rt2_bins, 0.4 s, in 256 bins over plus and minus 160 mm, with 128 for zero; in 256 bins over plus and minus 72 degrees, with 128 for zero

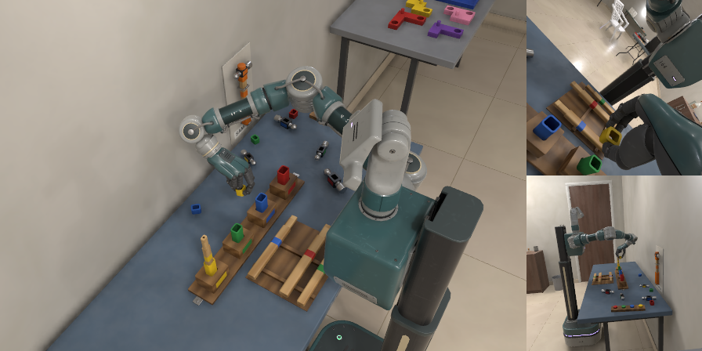R 471 -62 224, -18 10 -98, -97 -17 16, 18, tips 16 31 124, 24 65 125, 6 64 125, -10 42 56, -22 42 51. Base. Camera -130 646 1304, 39 -54 -74, -83 -55 -4

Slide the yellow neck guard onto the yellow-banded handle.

0 123 202 146 130 131 123 246 128 128 128 128 128 128 128 128 128 128 128 128 128 128 128 128 128 128
